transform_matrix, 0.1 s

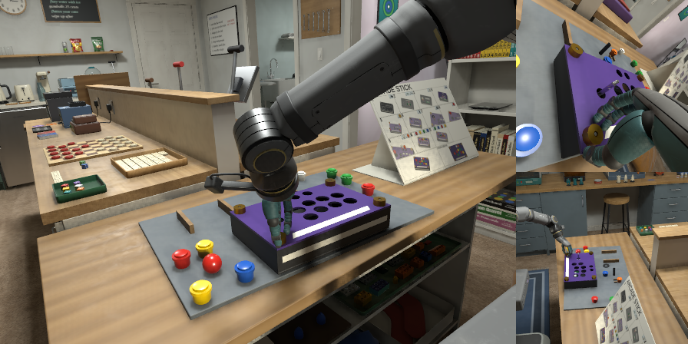R 419 225 79, 0 0 -100, 67 -74 0, 30, tips 10 18 104, 21 60 105, 4 61 105. Base. Camera 1 498 358, 82 -47 -31, -51 -86 -6
matrix: 0.740 0.673 0.000 0.419 0.673 -0.740 -0.001 0.225 0.000 0.001 -1.000 0.079; gripper: 0.030; thumb: 0.010 0.018 0.104; index: 0.021 0.060 0.105; middle: 0.004 0.061 0.105
base: 0.000 0.000 0.000

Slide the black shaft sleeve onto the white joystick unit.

matrix: 0.740 0.673 0.001 0.419 0.673 -0.740 -0.001 0.225 0.000 0.001 -1.000 0.079; gripper: 0.032; thumb: 0.012 0.016 0.104; index: 0.021 0.062 0.105; middle: 0.005 0.062 0.105
